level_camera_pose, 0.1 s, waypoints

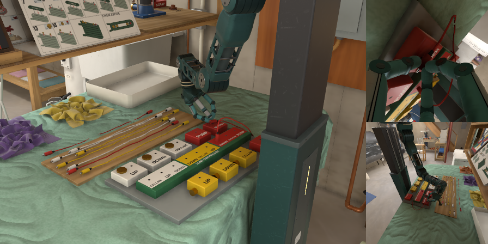R 125 685 1549, 64 69 -35, 60 -73 -34, 5, tips 0 -19 151, 5 3 147, -6 3 147. Base. Camera 1549, 1 42 91, 100 -2 0
R531671637564569465560427466005t500500500i500500500m500500500 B500500500

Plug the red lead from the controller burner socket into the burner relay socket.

R531672637563568464559427466017t500485505i487493491m513493491 B501500500
